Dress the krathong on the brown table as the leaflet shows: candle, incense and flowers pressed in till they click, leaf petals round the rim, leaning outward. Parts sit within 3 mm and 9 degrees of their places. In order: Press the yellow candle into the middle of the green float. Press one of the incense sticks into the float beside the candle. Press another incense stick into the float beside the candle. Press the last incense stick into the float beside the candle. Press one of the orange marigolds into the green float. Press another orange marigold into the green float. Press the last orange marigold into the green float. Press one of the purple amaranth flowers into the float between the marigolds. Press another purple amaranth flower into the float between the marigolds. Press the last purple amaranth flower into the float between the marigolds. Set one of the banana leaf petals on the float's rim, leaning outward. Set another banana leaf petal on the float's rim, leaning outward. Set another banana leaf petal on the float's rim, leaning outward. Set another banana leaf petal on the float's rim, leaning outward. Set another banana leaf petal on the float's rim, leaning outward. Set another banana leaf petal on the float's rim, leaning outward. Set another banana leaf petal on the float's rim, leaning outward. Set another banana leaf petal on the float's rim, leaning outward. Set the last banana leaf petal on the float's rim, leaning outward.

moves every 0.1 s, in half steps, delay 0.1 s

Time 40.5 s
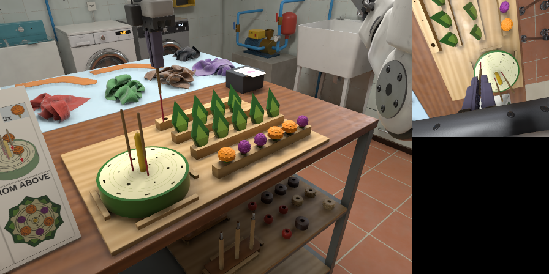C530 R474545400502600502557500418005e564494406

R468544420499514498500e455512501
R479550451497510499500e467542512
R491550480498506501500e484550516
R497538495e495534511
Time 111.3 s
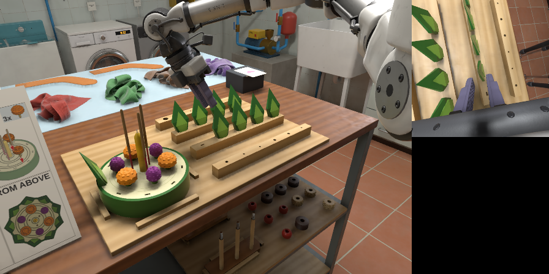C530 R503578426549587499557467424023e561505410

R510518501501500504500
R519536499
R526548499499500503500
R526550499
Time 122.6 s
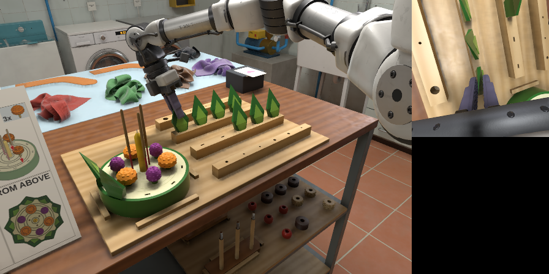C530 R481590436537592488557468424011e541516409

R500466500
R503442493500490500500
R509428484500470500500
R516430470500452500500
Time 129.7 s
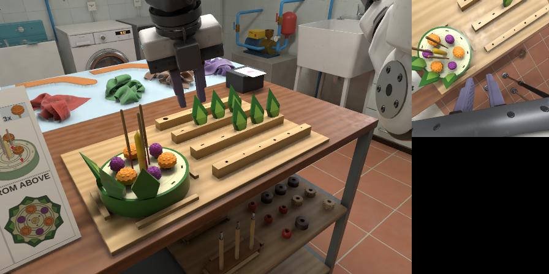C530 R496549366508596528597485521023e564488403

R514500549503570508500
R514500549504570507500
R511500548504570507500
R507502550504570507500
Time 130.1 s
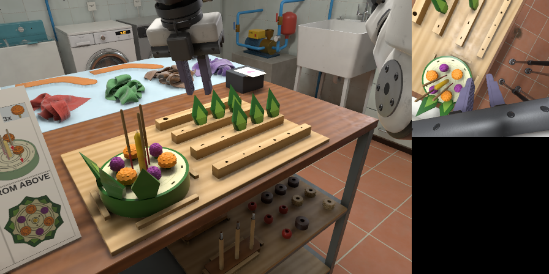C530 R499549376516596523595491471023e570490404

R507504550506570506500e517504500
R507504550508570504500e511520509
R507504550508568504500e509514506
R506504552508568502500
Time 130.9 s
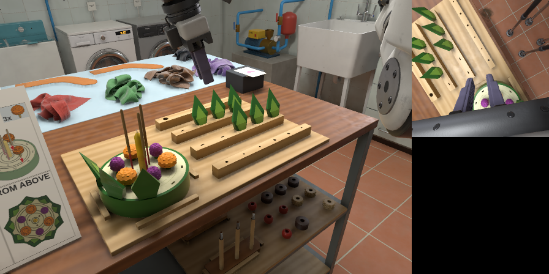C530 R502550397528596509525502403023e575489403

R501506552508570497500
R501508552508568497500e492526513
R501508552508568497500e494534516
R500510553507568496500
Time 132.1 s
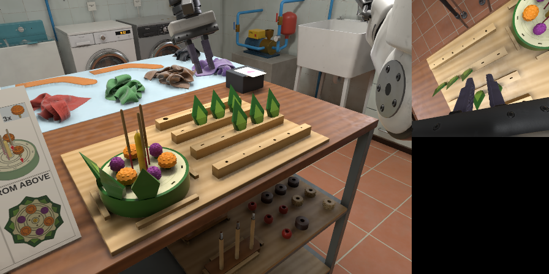C530 R501556431528592474407520470023e566496407

R494520555500568493500e476520507
R491524554497568492500e474530508
R489528556496570493500e475538510
R490534553496570493500e478538510
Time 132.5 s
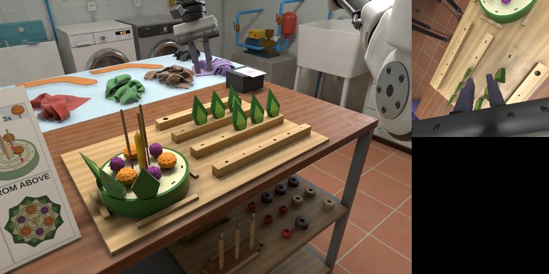C530 R499560442517591461405525518023e560501409

R489538548497568495500
R489546537495566496500
R488554522495564496500
R490554507496550498500
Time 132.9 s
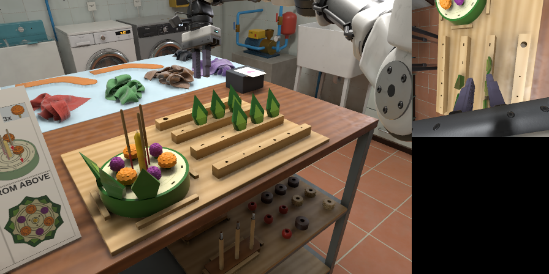C530 R497568452499589454426530560023e557509411

R493546493497530499500
R494530487498512501500
R497514492500504500500
hold
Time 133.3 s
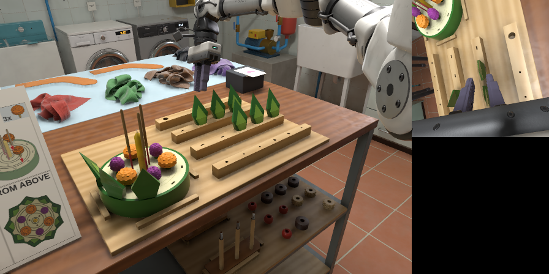C530 R495578451488588454444533576023e562513412

hold
hold
hold
R497518492
R496536483
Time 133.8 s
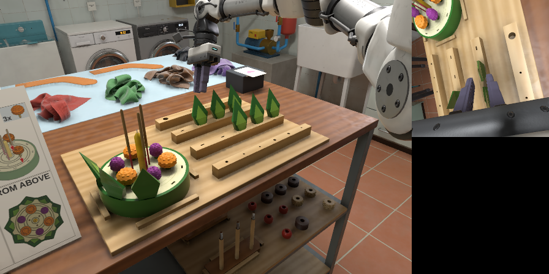C530 R495578451488588454444533576023e562513412

R493550476
R493550476
R493542478
R496528486
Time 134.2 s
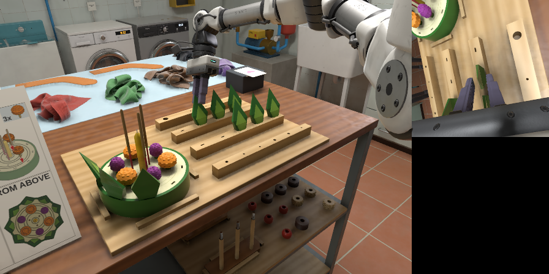C530 R494587447488588454444533576023e564516412

R498512494
hold
R500500500
hold
R500500500500500500477
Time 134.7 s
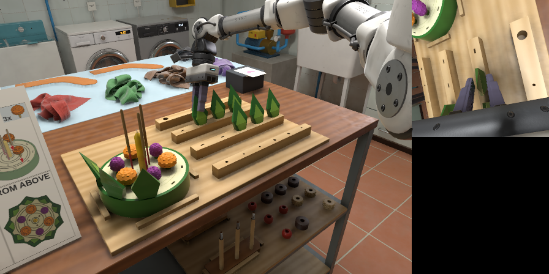C530 R493591445488588454444532576023e565517412

hold
hold
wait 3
R500496500
R500480500
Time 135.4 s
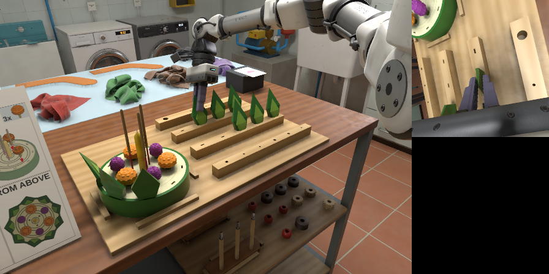C530 R493591445488588454444532576012e565517412

R499458498
R494442492500496500500
R488436482500490500500
R466440460500484500500
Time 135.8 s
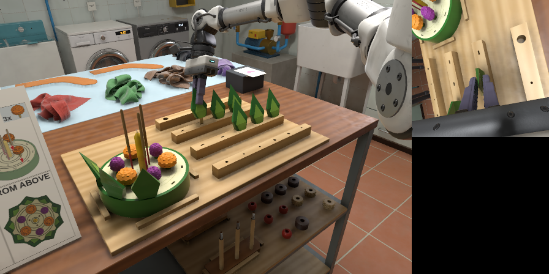C530 R493583444489588454443532576012e565513412

R446450438500480500500
R430462422500476500500
R426472415498474501500
R425478413498472501500
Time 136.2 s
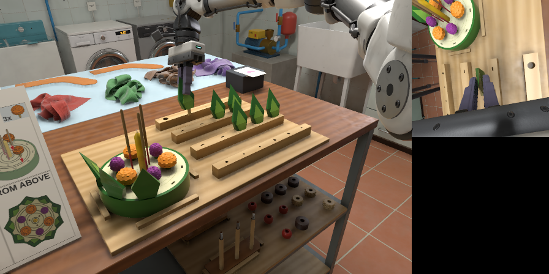C530 R483573433495588453434532568012e560507410

R425484413500472500500
R425486413500472500500
R424490412500470500500
R423492414498472501500
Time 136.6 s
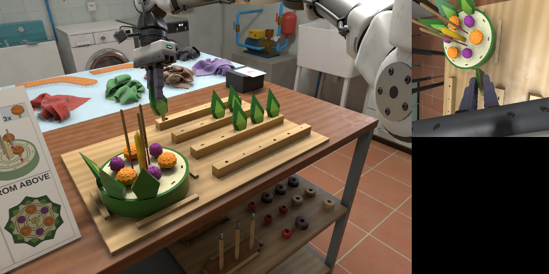C530 R467569415504588453421532553012e548505408

R423496414498472501500
R425502413500474500500
R426510415500474500500
R436524427500478500500
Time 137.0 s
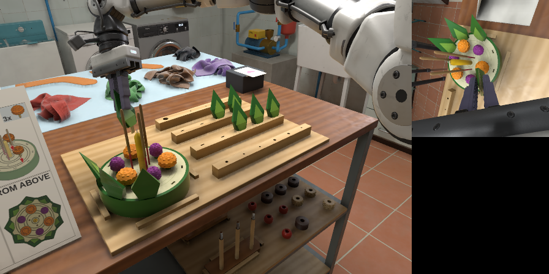C530 R452568397514588454412532535012e531506404

R451536446500482500500
R473542470501488502500
R489540488
R499524498
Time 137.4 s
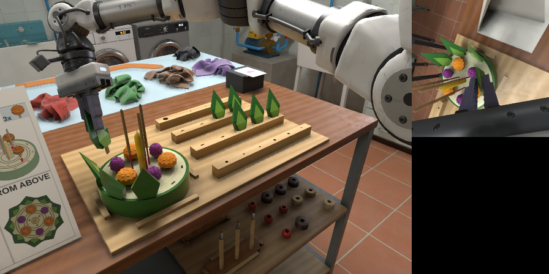C530 R441574385520588457408532523012e518511398

R500510500500500500500
hold
hold
R503506501501498502500
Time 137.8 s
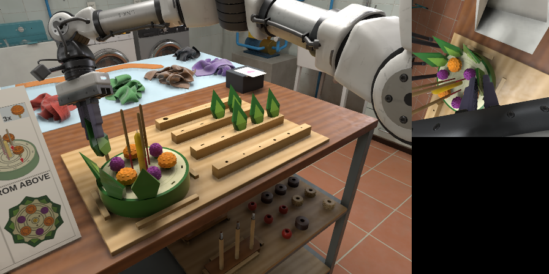C530 R441578385520588457408532522012e518512399

R503514501502498506500
R503518501
R500518500
R500518500
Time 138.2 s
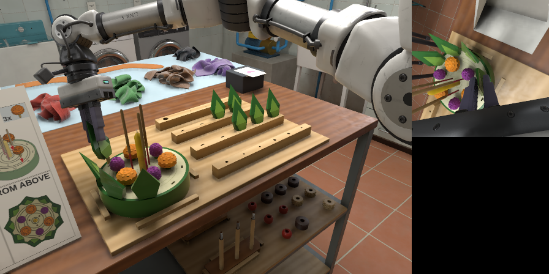C530 R441580385518589458407529522012e519513400

R498520501
R500520500
R500520500
R500516500
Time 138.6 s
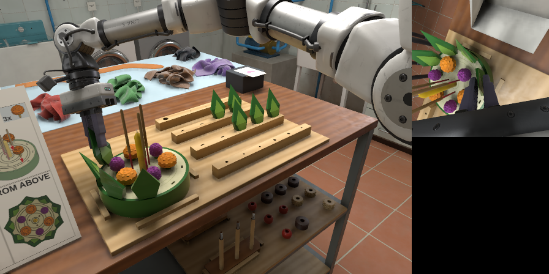C530 R441584385518589458407529522012e519515400

R500512500
hold
hold
R500502500502500499515
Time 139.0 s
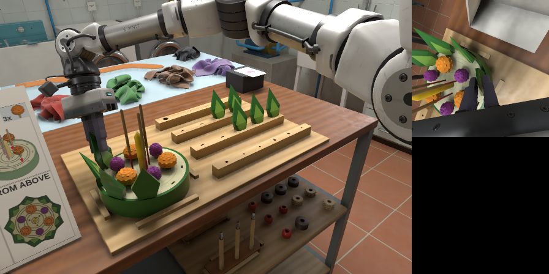C530 R441586385518589458407529522012e519516400

R500502500502500499512
hold
hold
hold
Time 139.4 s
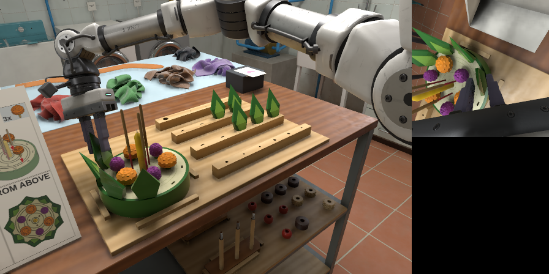C530 R441587385519589458407530522024e519516400

hold
R498496501
R497480509
R493462519
R493446526
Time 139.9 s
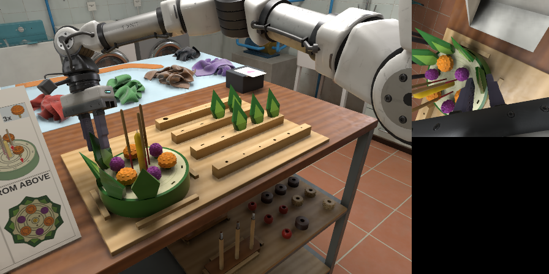C530 R441584386519589458407530522024e518515399

R499440534498504501500
R524446546498510501500
R552456559499516498500
R577468564499518498500
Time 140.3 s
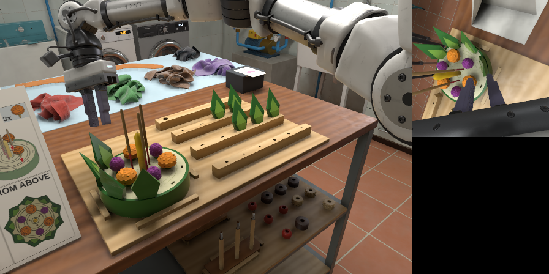C530 R443573394516589457408529526024e520511400

R589476568500520500500
R597486565500522500500e601470528
R598490564499522498500
R600492566499522498500
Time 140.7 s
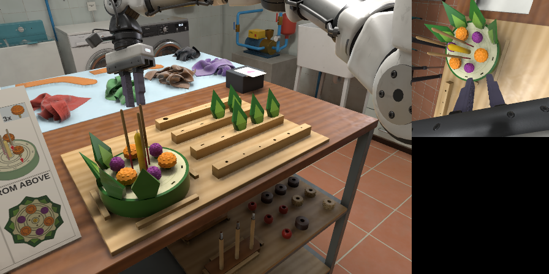C530 R462568408510589455413530540024e539505406

R598494564499524498500
R600496563499524498500
R602498562499522498500
R602498562499522498500
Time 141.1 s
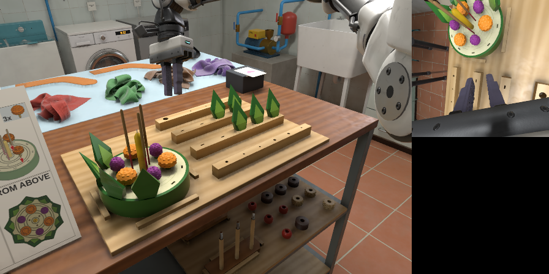C530 R483567421503588453421531554024e559502409

R602500562499524498500
R602504562499522498500
R602508559499522498500
R600512556499522498500
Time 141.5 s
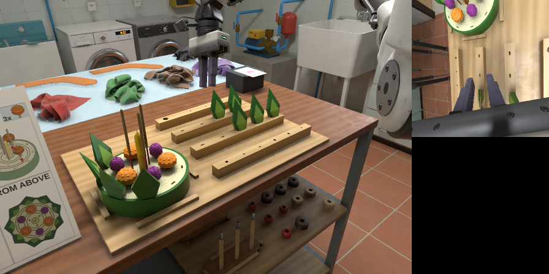C530 R504567434496588453431532565024e576501408

R594518550500520500500
R575528536500516500500
R553536518500512500500
R525540498501508497500
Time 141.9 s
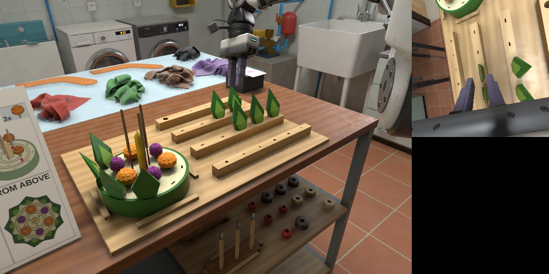C530 R521572443489588453441532574024e588503406

R507536488
R498522489500502500500
R498510497
hold
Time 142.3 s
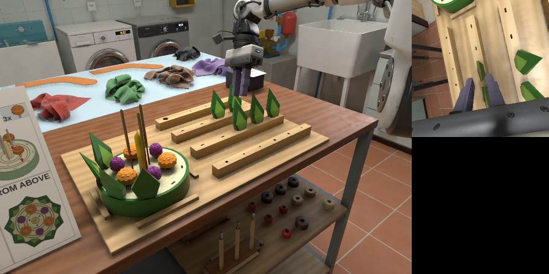C530 R523578441488588454443532576024e592505405

hold
R501516490
R498534479
R497548473
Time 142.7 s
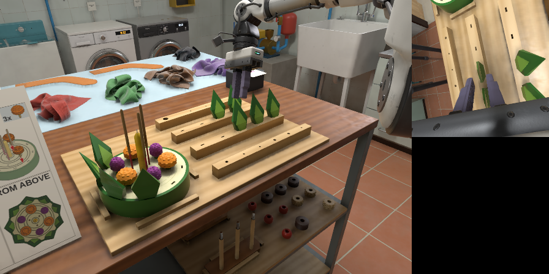C530 R523580440488588454443532576024e592505405

R494550473
R494540480
R494526487
R498512494
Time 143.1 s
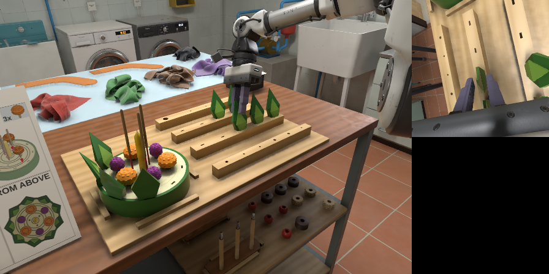C530 R522589435488588454443532576024e594508406

hold
hold
R500500500
R500500500500500500477
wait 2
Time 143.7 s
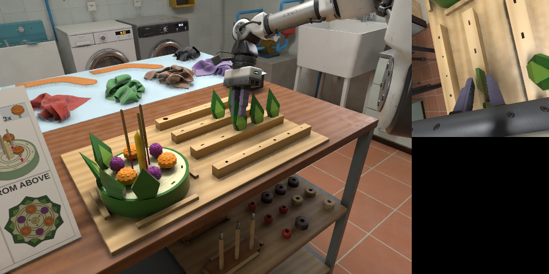C530 R522590434488588454443532576023e594509406

hold
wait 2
R500496500
R500476500
R497454499
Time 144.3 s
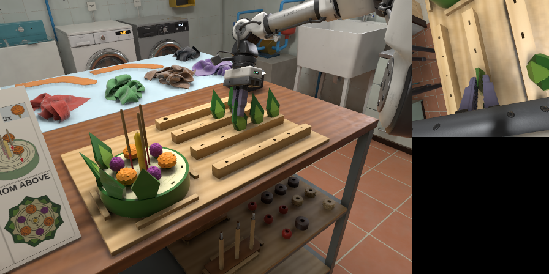C530 R522590434488588454443532576011e594509406

R486436493
R470432484
R438438469
R409452455e458486509
